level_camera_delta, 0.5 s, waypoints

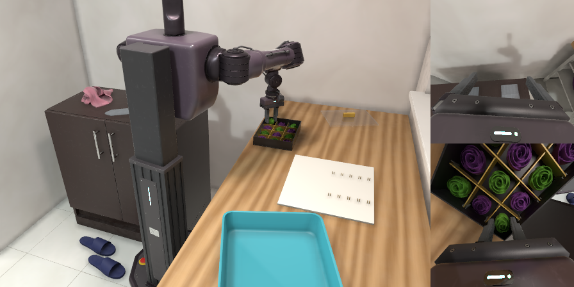R 264 765 1636, 0 100 0, -91 0 -40, 35. L -176 576 1887, 22 66 72, 88 18 -44, 110. Base. Camera 809, -1 48 88, 100 2 0

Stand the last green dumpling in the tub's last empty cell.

R500499500500500500510 L500500500 B500500500
